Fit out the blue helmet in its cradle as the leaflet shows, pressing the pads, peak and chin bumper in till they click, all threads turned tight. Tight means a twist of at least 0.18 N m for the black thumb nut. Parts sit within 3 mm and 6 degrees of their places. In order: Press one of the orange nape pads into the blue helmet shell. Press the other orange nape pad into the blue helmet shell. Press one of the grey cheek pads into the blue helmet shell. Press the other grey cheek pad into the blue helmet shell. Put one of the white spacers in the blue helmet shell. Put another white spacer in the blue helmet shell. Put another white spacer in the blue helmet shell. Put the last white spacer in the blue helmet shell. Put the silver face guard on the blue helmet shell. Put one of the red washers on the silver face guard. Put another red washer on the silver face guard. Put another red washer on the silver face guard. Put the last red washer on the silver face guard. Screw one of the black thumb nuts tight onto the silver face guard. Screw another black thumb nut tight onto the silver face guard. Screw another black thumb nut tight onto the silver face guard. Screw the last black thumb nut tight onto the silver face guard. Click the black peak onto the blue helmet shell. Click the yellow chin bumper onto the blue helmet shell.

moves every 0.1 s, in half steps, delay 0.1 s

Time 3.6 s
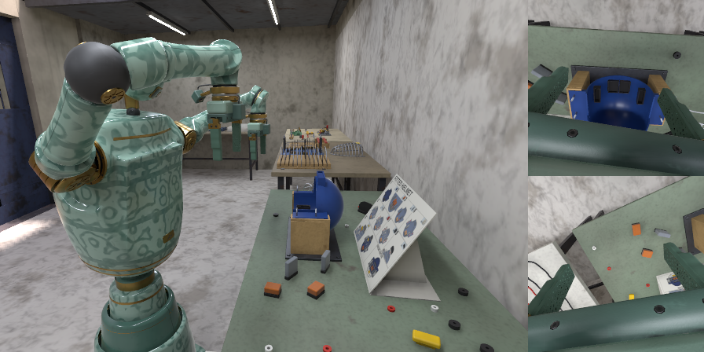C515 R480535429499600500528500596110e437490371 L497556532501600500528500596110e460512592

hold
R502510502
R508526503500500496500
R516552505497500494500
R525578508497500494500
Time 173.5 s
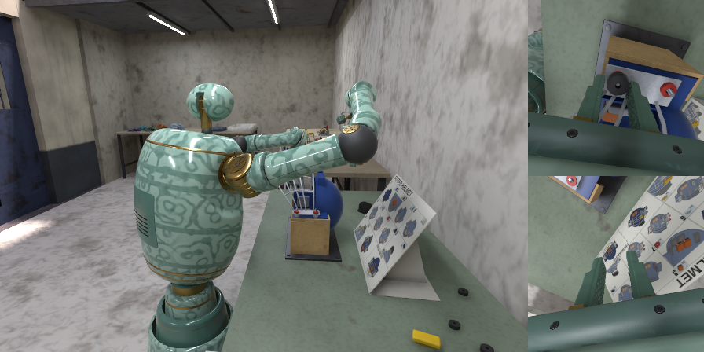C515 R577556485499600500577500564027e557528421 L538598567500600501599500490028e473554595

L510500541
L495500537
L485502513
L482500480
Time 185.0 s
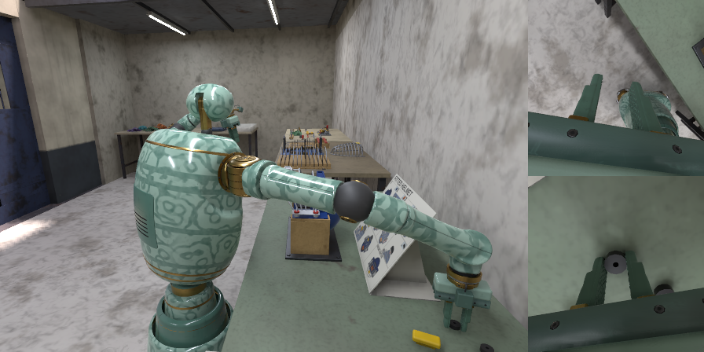C515 R619641402500600500593500463025e552558405 L465555627521597514555500416034e393541619

R500500500
hold
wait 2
R498480500
R500456500
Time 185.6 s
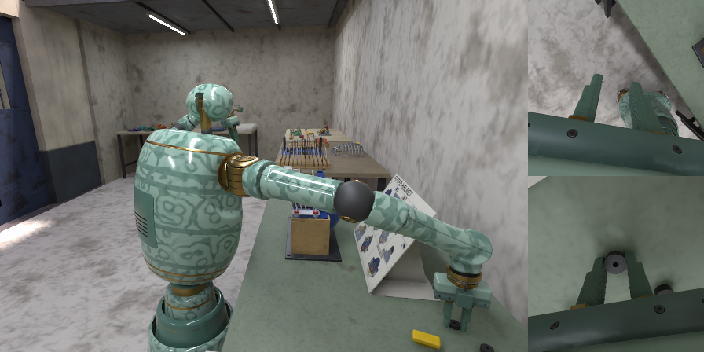C515 R619642402500600500593500463025e552558405 L465555627521597514555500416034e393541619

R500424500
R498400498
R498390498
R498386498500498502500
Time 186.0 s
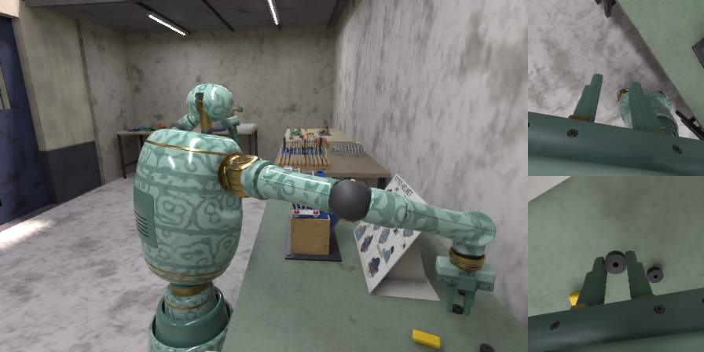C515 R619624402501600500593500463025e547555398 L465555627521597514555500416034e393541619

R496386502
R493388509500498502500
R484394524500496500500
R473400539500494500500
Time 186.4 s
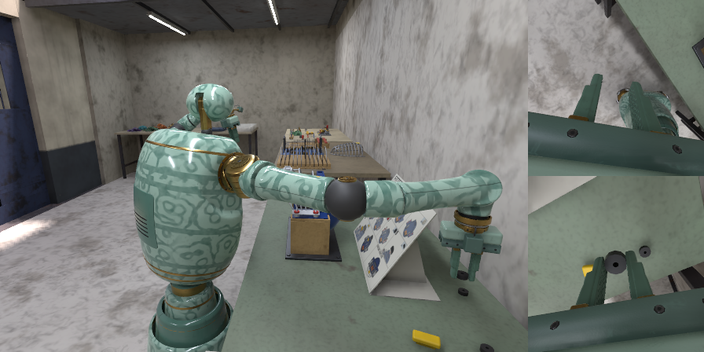C515 R618604403500600501594500465025e546553397 L465555627521597514555501416034e393541619

R459416556498494502500
R448434571500494502500
R439454586500492502500
R436470592500492502500
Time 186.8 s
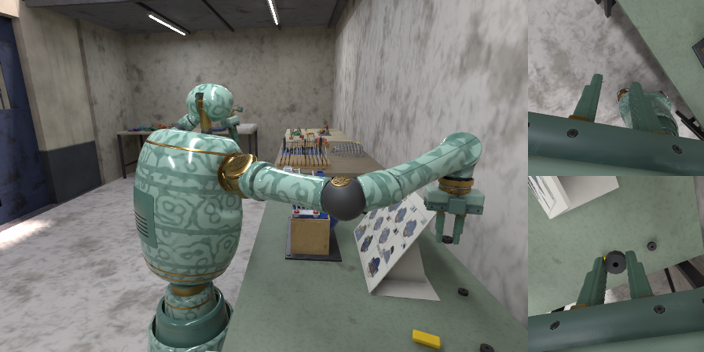C515 R609585415501600500595499469025e543553394 L465555627521597514555501416034e393541619

R438480594500492502500
R440484598502492502500
R443482601502492504500
R449480603
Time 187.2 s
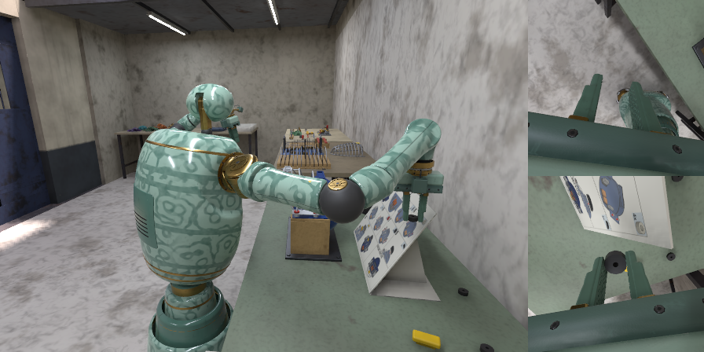C515 R598581432501600500597499474025e543553394 L465555627521597514555501416034e393541619

R455478606500496502500
R461474608500494502500e532462541
R467470607e534456547
R472470609e537452557
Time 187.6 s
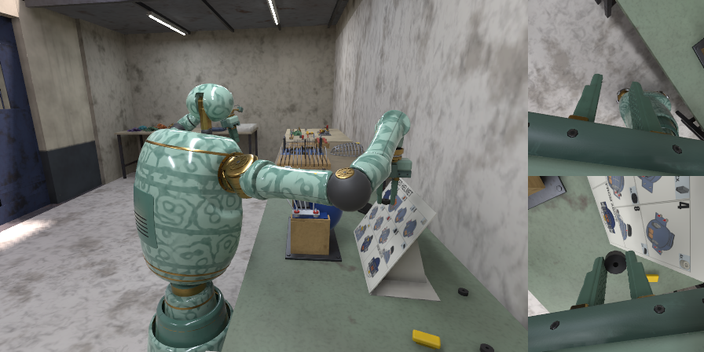C515 R589576454500600500597500477025e548548400 L465555627521597515555501416034e393541619

R476470611502498500500
R478470610
R476472613
R476478611502498502500
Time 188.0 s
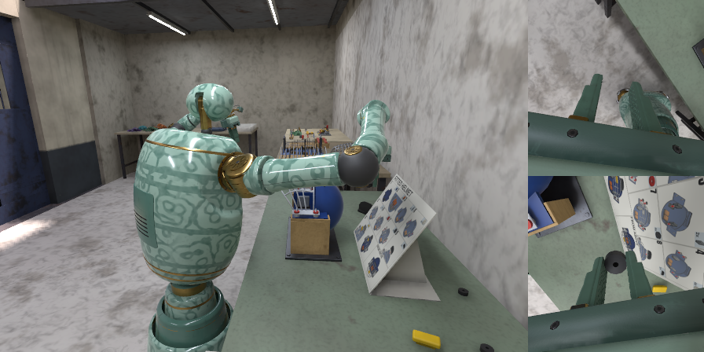C515 R584570476500600500598500479025e556538413 L465555627521597515555501416034e393541619

R474482613
R472488611500496500500
R468492613500496500500
R466496611
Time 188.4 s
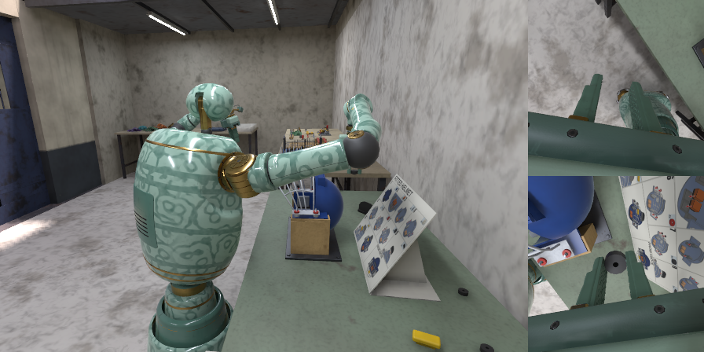C515 R578565501500600500598500481025e563531436 L465555627521597515555501416034e393541619

R464500612502496502500
R464504610
R462508610502496500500
R460512610500496500500
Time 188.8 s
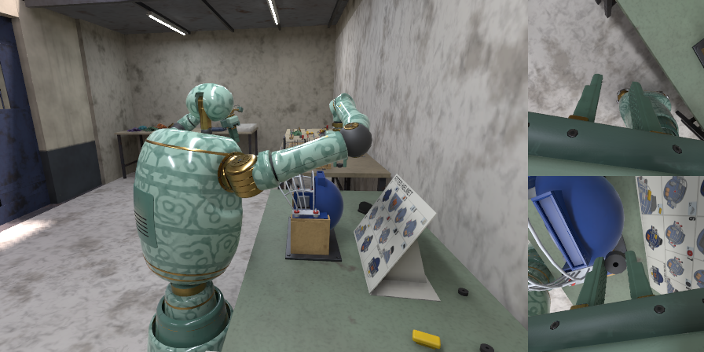C515 R572565521500600500598500482025e564530452 L465555627521597515555501416034e393541619

R459516608500494500500
R459520608
R459524606502496500500
R459532604502496500500
